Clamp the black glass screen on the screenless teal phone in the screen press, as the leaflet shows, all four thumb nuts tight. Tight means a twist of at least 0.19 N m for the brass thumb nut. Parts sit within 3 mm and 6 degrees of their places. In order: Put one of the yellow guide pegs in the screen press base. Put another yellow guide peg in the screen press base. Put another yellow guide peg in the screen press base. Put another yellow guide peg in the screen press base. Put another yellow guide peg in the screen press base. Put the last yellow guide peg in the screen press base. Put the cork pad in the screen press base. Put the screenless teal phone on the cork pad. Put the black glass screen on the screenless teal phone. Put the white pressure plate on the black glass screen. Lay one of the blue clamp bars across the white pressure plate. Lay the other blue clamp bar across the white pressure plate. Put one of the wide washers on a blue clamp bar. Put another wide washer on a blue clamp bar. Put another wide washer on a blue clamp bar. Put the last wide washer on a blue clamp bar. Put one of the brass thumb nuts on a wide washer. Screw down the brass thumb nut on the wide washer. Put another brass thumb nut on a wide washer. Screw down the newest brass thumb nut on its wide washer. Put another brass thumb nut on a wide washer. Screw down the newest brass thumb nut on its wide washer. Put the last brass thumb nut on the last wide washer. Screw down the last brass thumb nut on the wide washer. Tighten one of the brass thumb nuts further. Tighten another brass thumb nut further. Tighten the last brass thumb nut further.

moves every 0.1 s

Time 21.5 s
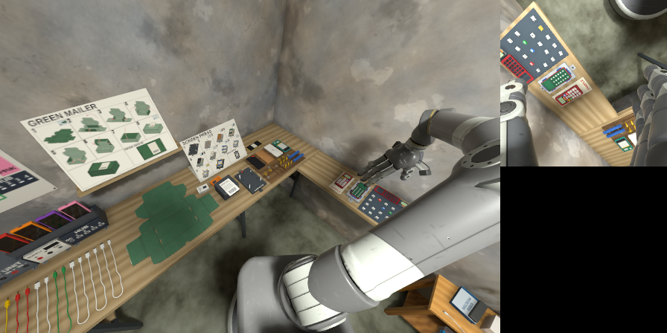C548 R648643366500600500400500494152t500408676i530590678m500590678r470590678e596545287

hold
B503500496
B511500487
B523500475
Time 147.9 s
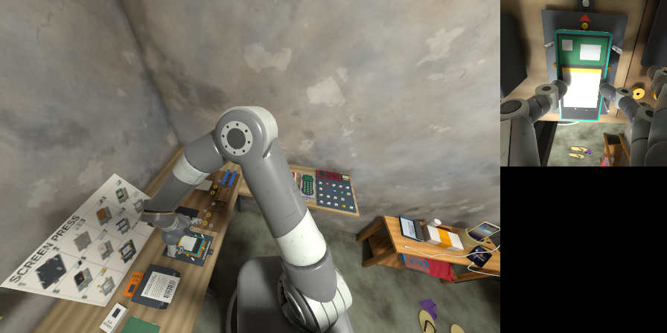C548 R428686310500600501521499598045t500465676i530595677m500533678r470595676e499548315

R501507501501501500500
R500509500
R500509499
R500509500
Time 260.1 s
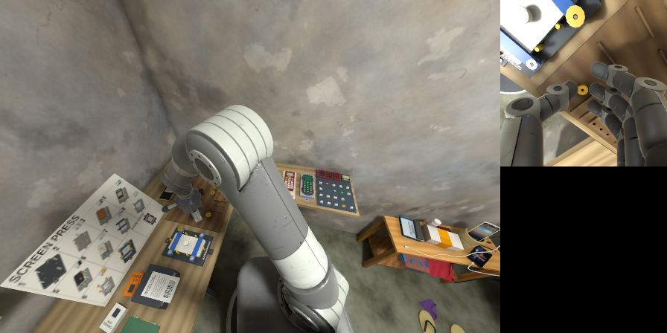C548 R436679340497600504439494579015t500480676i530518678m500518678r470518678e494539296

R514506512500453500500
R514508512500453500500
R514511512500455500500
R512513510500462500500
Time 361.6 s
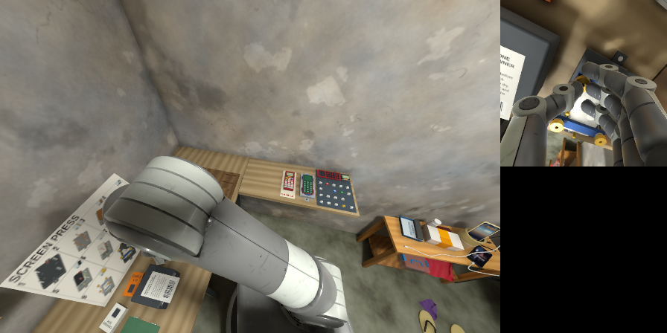C548 R413685301499600503487497599002t500487676i530506676m500513679r470508677e476544273

R500501500500554500500
R500501500500554499500
R501501500500554499500
R501501500501554500500
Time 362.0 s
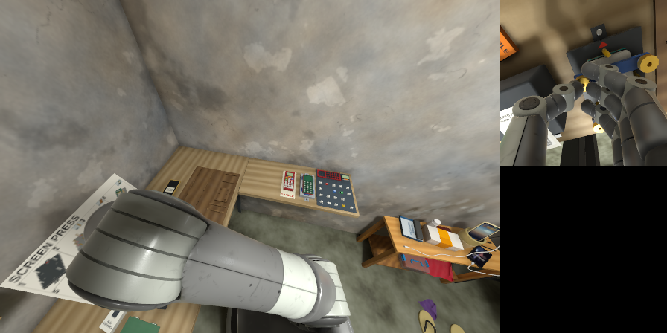C548 R413685301502600502556497583002t500488676i530506676m500513679r470508677e472547263

R501501500501554500500
R501501500500553500500
R501501500500553500500
R501501500500553500500
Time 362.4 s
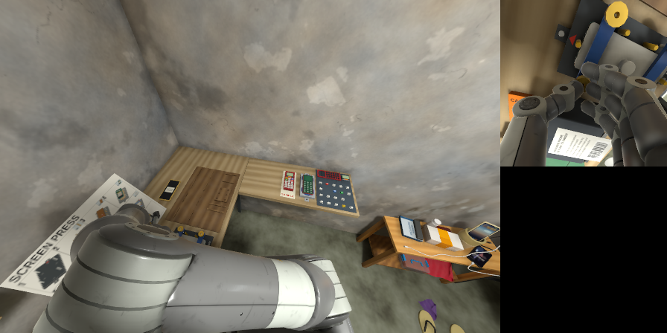C548 R413685300503600500600497503002t500488676i530506676m500513679r470508677e469551254

R500501500500547500500t500506497i500501500m500494497r500501500
R500501500500536500500t500501498i500504501m500497498r500504501
R500500500500522500500t500496499i500509501m500501498r500507501
R501499500t500494500i500509501m500502499r500508501
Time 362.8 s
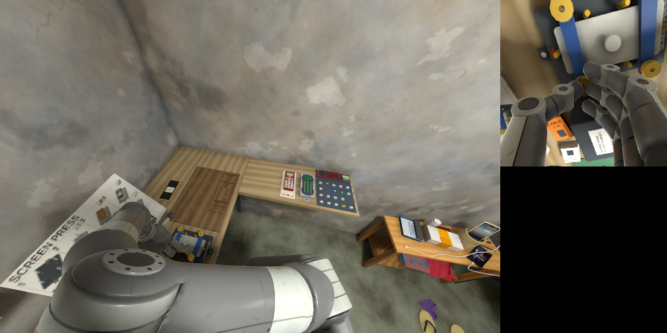C548 R413686300503600498588497452003t500488675i530508677m500514679r470509677e467554249

Rt500499501i500501501m500498500r500501501
R500500500500498500500t500504500i500496500m500497500r500497500
R500501499500497500500t500508498i500494499m500495499r500494499
Rt500505500i500495500m500499500r500495500
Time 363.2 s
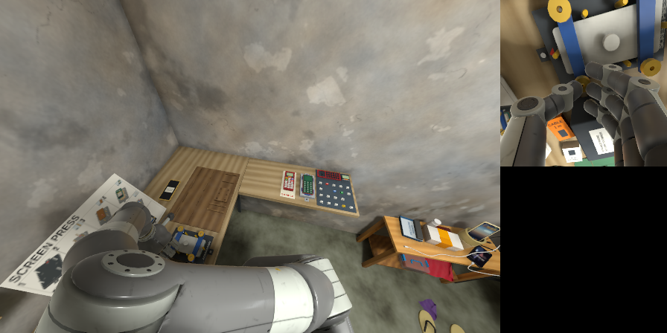C548 R413685300503600498587497451003t500487675i530510678m500513678r470511678e467554249

Rt500499500r500496500
Rt500501499i500501500m500498499r500501500
R500501500500501500500t500504498i500500499m500496498r500500499
R500500500500502500500t500507497i500499499m500495498r500499499
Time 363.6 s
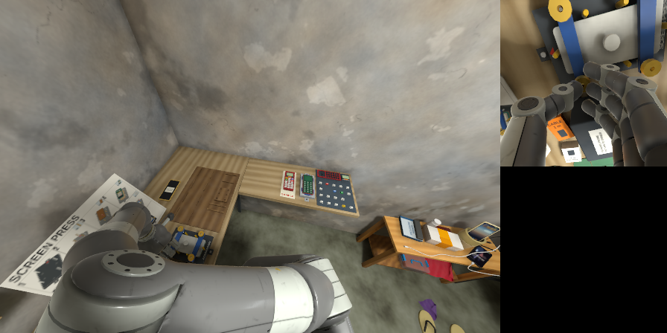C548 R413686300502600498587497450003t500487675i530508677m500514678r470509677e467554249

R500500500500502500500t500506497i500500499m500496498r500499499
R500500500500502500500t500501499i500503500m500498499r500503500
Rt500496500i500507501m500501499r500507501
Rt500494501i500508502m500502500r500508502
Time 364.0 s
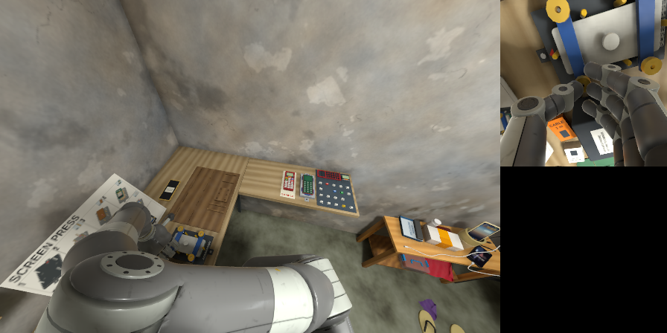C548 R413686300503600498585497448003t500487675i530509677m500514678r470509677e466554249

Rt500494501i500506501r500505501
hold
Rt500498500
R501499500500494500500t500499500m500501500r500501500
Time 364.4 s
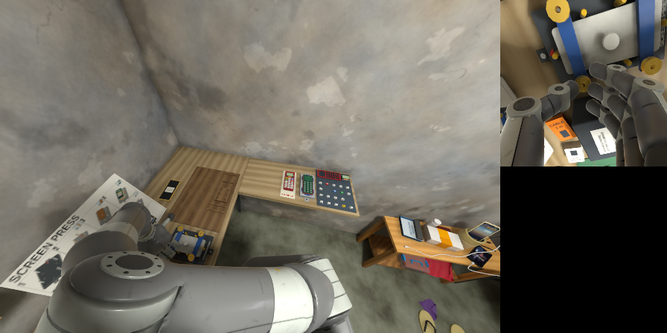C548 R413686300502600498585497448011t500482676i530516678m500516678r470516678e466554249

R501499500500483500500
R501499501500470500500
R500499501500458500500
R500499501500451500500
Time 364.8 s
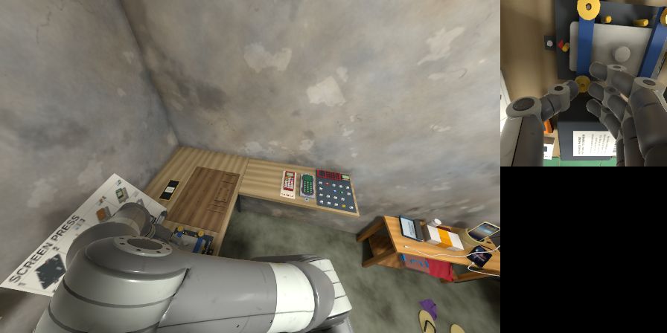C548 R413685301503600499598497480012t500481676i530516678m500516678r470516678e468551253

R500499500500448500500
R500499500500448500500
R500500500500449500500
R500500500500448500500
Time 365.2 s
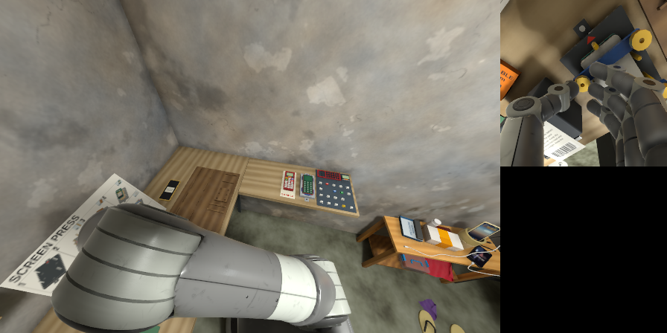C548 R413685301503600502576497565012t500481676i530516678m500516678r470516678e471548261

R500500500500448500500
R500499500500449501500
R500500500500449500500
R500499500500448500500
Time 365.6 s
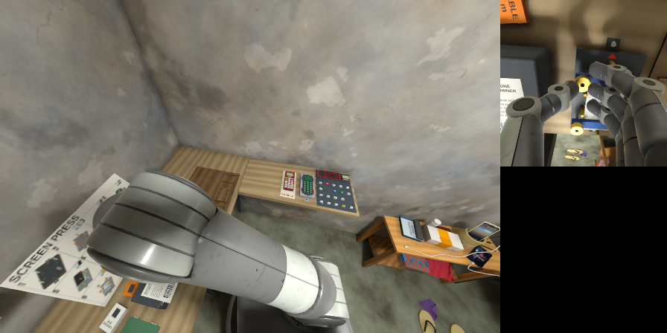C548 R413685301500600504506496600012t500481676i530516678m500516678r470516678e475545270

R500500500500448500500
R500500500500449500500
R500500500500449500500
R500500500500448500500
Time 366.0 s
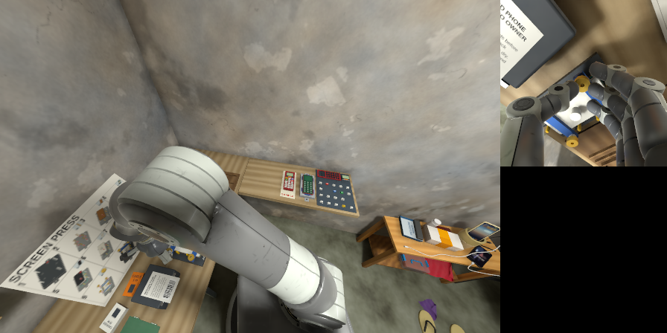C548 R412685301498600503440496580012t500481676i530516678m500516678r470516678e478544279

R500499500500448500500
R500499500500449500500
R500500500499449500500
R500501500499454500500e504503517
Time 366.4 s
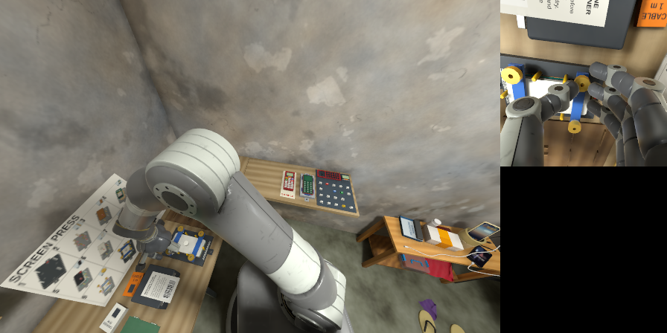C548 R412685301496600500400496501012t500481676i530516678m500516678r470516678e482544288

R500502500500465500500
R500503499500479500500t500505500i500495500m500495500r500495500
hold
R500502500500500500500i500495500m500495500r500494500
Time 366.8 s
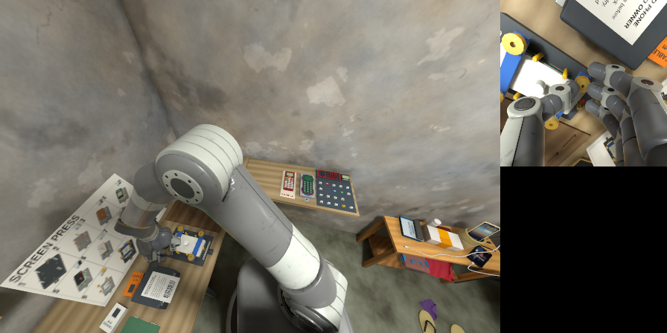C548 R412686300496600499406496466007t500483676i530513678m500514678r470513678e482545292

R500502500500503500500t500505500i500495500m500494500r500494500
R500502500500504500500t500506500i500495500m500494500r500495500
R500503500500504500500
R500503500500510500500t500502499i500499500m500497499
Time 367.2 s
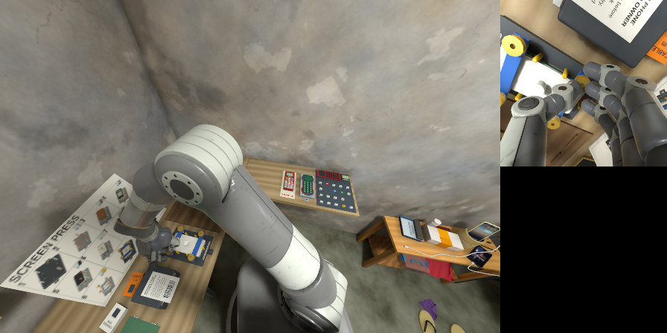C548 R412685301496600499405496470002t500486677i530508678m500512680r470508678e482545291

R500504500500519500500t500509496i500496498m500492497r500495498
R500504500500530500500t500518491i500492496m500488494r500491496
R500503500500543500500t500524487i500489494m500484492r500488494
R500503500500550500500m500484493
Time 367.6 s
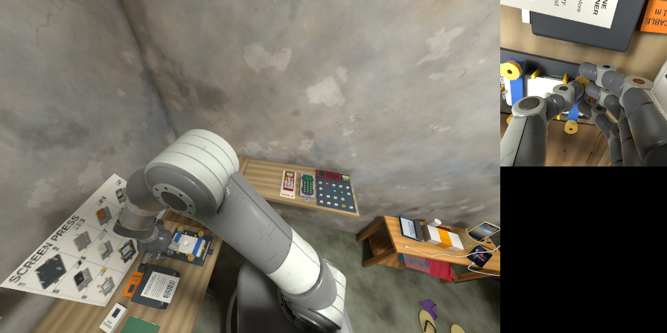C548 R412686301496600501401496514002t500488676i530501675m500513679r470500675e480544286

R499503500500552500500i500496498r500496498
R499503501500552500500
R499503501499553500500
R499503501500553500500
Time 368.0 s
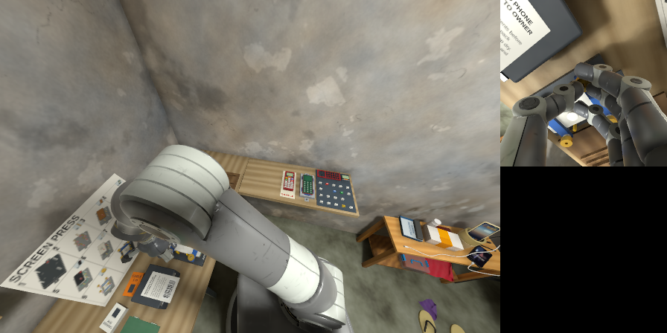C548 R413686301497600503440496580002t500488676i530497673m500514679r470496673e477544278

R499503501500552500500
R500503501500552500500
R500503501500552500500
R500503501500546500500
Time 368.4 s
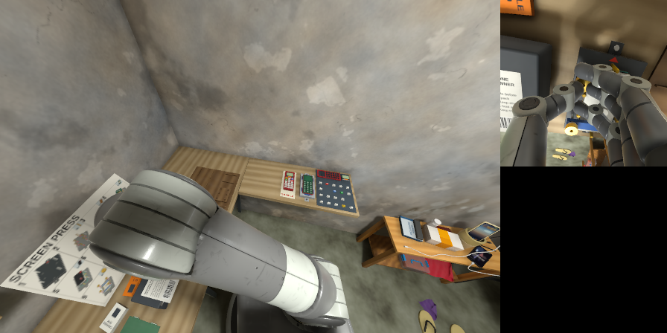C548 R413686301500600504515496599002t500488675i530497673m500514679r470496673e474545268

R500503501499536500500
R500502501499523500500
R500503502500511500500
hold
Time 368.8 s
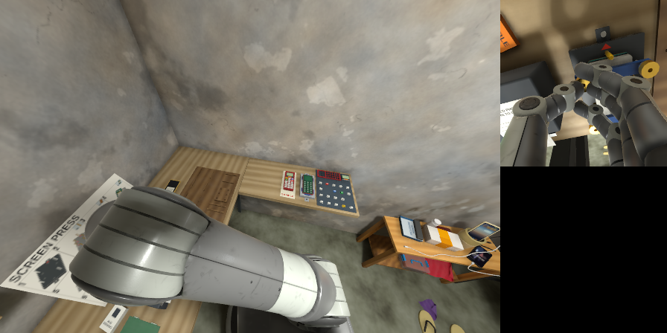C548 R413686301502600503549496587002t500489675i530497673m500514679r470496673e472547265

hold
R501503502499506501500
R501503502500512501500
R500503501500518500500
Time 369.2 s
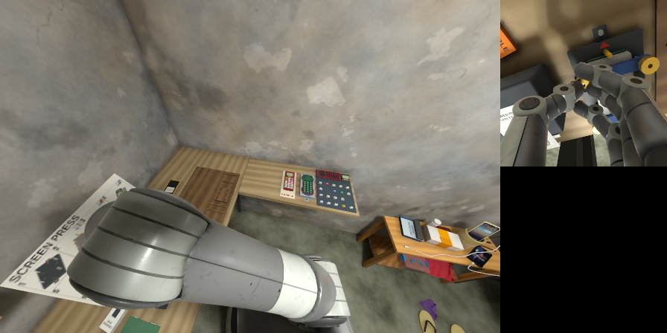C548 R413686301502600503554497584002t500488675i530497673m500514679r470496673e472547264

R501503501500523500500
R501503502499520501500
R501503502499515501500
R501503501500509500500
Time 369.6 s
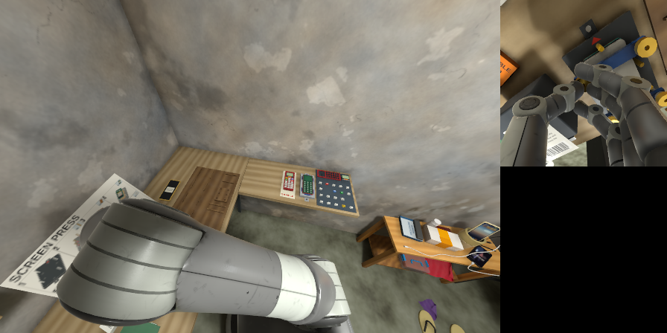C548 R413686301502600502577497564002t500489675i530497673m500514679r470496673e471548262

hold
hold
R501503502500512501500
R501503501500525501500
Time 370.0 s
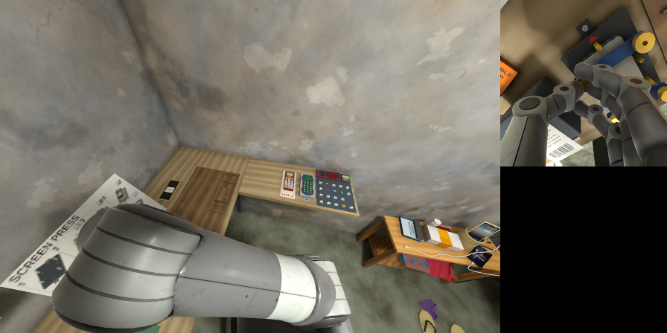C548 R412686300503600502582496557002t500489675i530497673m500514679r470496673e470548260

R501503501500538500500
R501503501499549500500e491510482
R502503501500553501500
R502503500500552501500
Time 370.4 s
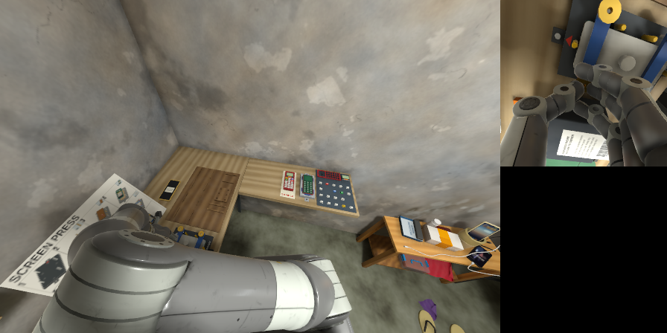C548 R413686301503600500600497493002t500489675i530497673m500514679r470496673e468552253

R502503500500543500500
R501503500500531500500
R501502500501517500500
hold
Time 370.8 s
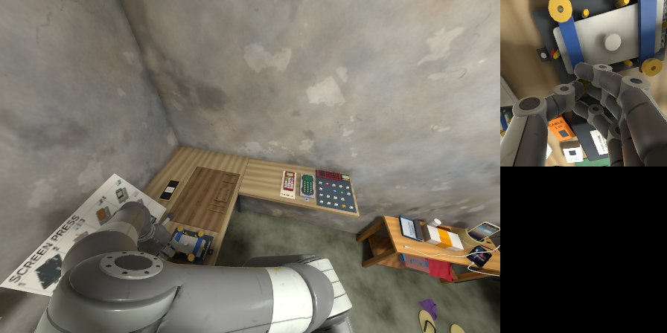C548 R413686301503600498586496449002t500489675i530497673m500514679r470496673e466555248

hold
hold
R502501499t500515492i500505502m500487495r500505502
R502500499t500503497i500513504m500495497r500514504
R501499500500502501500t500494500i500518505m500502499r500519505
